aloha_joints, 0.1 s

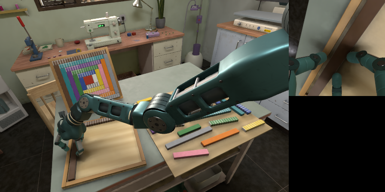R joints -26 38 52 40 -51 127, 582 330 38, 10 21 -97, -42 -88 -23, 41, tips 0 -29 152, 25 14 153, -25 14 153. Torso joints 695. Base. Camera 73 330 583, 64 -48 -60, -64 -76 -7
[-0.455, 0.667, 0.900, 0.696, -0.888, 2.213, 0.28, 0.000, -0.029, 0.152, 0.025, 0.014, 0.153, -0.025, 0.014, 0.153, 0.695, 0.000, 0.000, 0.000]

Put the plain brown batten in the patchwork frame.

[-0.464, 0.688, 0.859, 0.701, -0.868, 2.206, 0.28, 0.000, -0.029, 0.152, 0.024, 0.014, 0.152, -0.025, 0.014, 0.152, 0.695, 0.000, 0.000, 0.000]
